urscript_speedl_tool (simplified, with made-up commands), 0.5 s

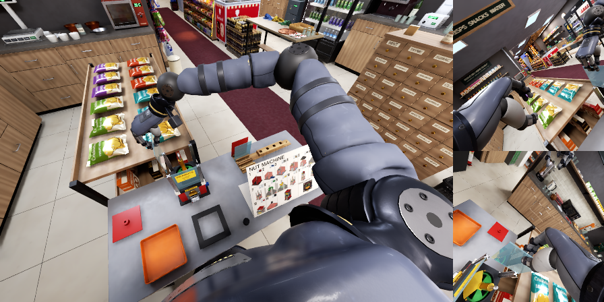R -257 401 344, -11 99 9, -91 -7 -41, 0, tips 16 39 125, 24 53 126, 7 53 126, -10 43 56, -22 41 51. L -514 264 126, -1 82 57, 2 57 -82, 35, tips 15 -22 124, 24 -71 125, 7 -71 125, -10 -40 66, -22 -39 59. Base. Head -27 52. Camera 826, 0 79 61, 100 0 0

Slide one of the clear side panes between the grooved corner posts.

right: speedl(in_tool([0.011, 0.006, 0.022, 0.00, 0.00, 0.00]), a=5)
right: rq_move(255)
right: set_thumb([0.000, 0.000, 0.000])
right: set_index([0.000, 0.000, 0.000])
right: set_middle([0.000, 0.000, 0.000])
right: set_ring([0.000, 0.000, 0.000])
right: set_little([0.000, 0.000, 0.000])
left: speedl(in_tool([0.000, 0.000, 0.000, 0.00, 0.00, 0.00]), a=5)
left: rq_move(164)
left: set_thumb([0.000, 0.000, 0.000])
left: set_index([0.000, 0.000, 0.000])
left: set_middle([0.000, 0.000, 0.000])
left: set_ring([0.000, 0.000, 0.000])
left: set_little([0.000, 0.000, 0.000])
set_base([0.000, 0.000, 0.000])
set_head([0.00, 0.00])
